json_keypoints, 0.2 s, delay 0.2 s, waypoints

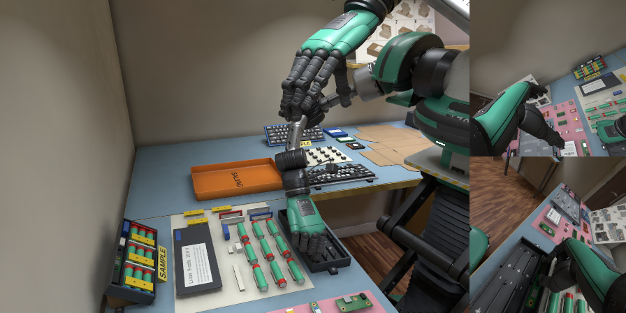R 442 -76 28, -1 1 -100, 24 97 0, 15, tips 15 25 124, 15 66 125, 6 44 66, -10 41 59, -21 40 54. L 519 -9 408, 0 0 -100, -100 0 0, 96, tips 15 12 123, 21 -106 124, 4 -106 125, -13 -107 122, -28 -104 102. Base. Camera 833 347 531, -39 -82 -41, -90 44 -3
{"right": {"points": [442.9, -76.3, 147.9, 438.0, -92.5, 27.9, 446.4, -58.9, 28.0], "thumb": [15.0, 25.4, 124.4], "index": [15.3, 66.4, 125.3], "middle": [6.5, 43.7, 66.1], "ring": [-9.7, 40.9, 59.4], "little": [-21.3, 40.2, 54.2]}, "left": {"points": [518.9, -9.4, 528.4, 460.9, -9.4, 408.4, 576.9, -9.5, 408.4], "thumb": [15.0, 12.0, 123.1], "index": [21.1, -105.7, 124.2], "middle": [4.0, -106.2, 125.3], "ring": [-12.6, -106.9, 121.5], "little": [-28.1, -104.4, 102.2]}, "base": [0.0, 0.0, 0.000]}

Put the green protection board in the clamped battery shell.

{"right": {"points": [444.0, -75.5, 141.9, 439.6, -86.1, 22.0, 444.8, -65.3, 21.9], "thumb": [15.7, 31.7, 123.3], "index": [16.0, 60.6, 124.1], "middle": [6.4, 43.7, 66.0], "ring": [-9.8, 41.0, 59.0], "little": [-21.0, 40.2, 54.4]}, "left": {"points": [519.8, -9.6, 529.1, 461.7, -9.6, 409.1, 577.7, -9.5, 409.1]}}
